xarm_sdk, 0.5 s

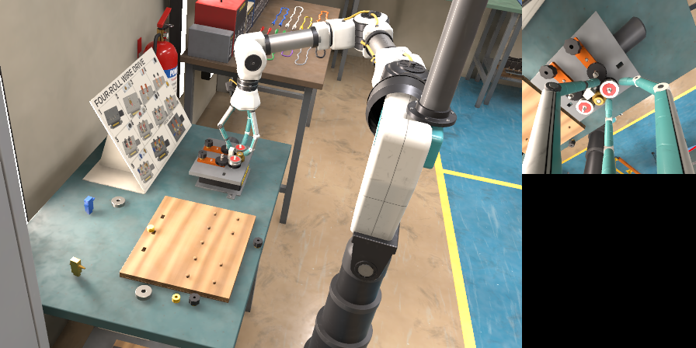R 425 -380 99, 0 0 -100, -89 -45 0, 44, tips 0 -27 199, 25 14 200, -25 14 199. Camera 85 879 918, 17 -80 -57, -95 -29 12
arm.set_servo_cartesian([424.6, -380.5, 98.8, 179.9, 0.0, -63.4])
arm.set_gripper_position(212)
arm.move_thumb(0.0, -27.2, 198.9)
arm.move_index(25.1, 14.4, 199.7)
arm.move_middle(-24.7, 14.0, 198.9)

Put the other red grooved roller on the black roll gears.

arm.set_servo_cartesian([433.8, -366.7, 121.1, 179.9, 0.1, -61.4])
arm.set_gripper_position(238)
arm.move_thumb(0.0, -34.0, 200.2)
arm.move_index(25.3, 14.4, 199.6)
arm.move_middle(-25.2, 14.7, 199.8)
